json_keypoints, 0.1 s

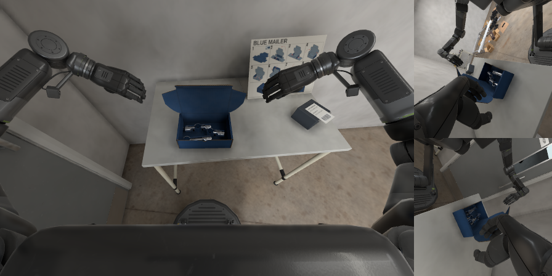R 495 -254 230, 35 21 -91, -37 93 8, 36, tips 15 22 124, 21 72 125, 4 72 125, -13 73 121, -27 75 109. L 491 273 231, 36 -20 -91, 34 94 -7, 36, tips 15 -22 125, 21 -72 126, 4 -72 125, -12 -73 121, -28 -75 109. Base. Head 0 55. Camera 84 0 589, 54 0 -84, 0 -100 0
{"right": {"points": [452.6, -279.4, 339.0, 504.9, -279.6, 227.4, 484.5, -228.0, 231.6], "thumb": [15.3, 21.7, 124.4], "index": [20.9, 72.2, 125.1], "middle": [3.9, 72.4, 125.0], "ring": [-12.9, 73.1, 121.2], "little": [-27.4, 75.4, 109.4]}, "left": {"points": [448.3, 297.0, 339.9, 500.9, 298.8, 228.5, 481.9, 246.7, 232.6], "thumb": [14.7, -21.8, 124.6], "index": [20.6, -72.4, 125.9], "middle": [4.0, -72.4, 125.2], "ring": [-12.4, -72.8, 121.4], "little": [-27.5, -74.6, 109.4]}, "base": [0.0, 0.0, 0.000], "head": [-0.001, 0.959]}

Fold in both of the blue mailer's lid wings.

{"right": {"points": [460.5, -279.3, 332.3, 521.4, -267.5, 225.9, 493.9, -219.0, 230.2], "thumb": [15.4, 21.4, 124.5], "index": [21.0, 73.0, 125.1], "middle": [3.9, 72.6, 125.0], "ring": [-12.9, 72.9, 121.2], "little": [-27.3, 75.2, 109.4]}, "left": {"points": [455.0, 297.3, 332.1, 516.4, 286.9, 225.8, 490.4, 237.8, 230.2], "thumb": [14.8, -21.7, 124.6], "index": [20.6, -72.5, 125.9], "little": [-27.6, -74.7, 109.4]}, "base": [0.0, 0.1, 0.000]}
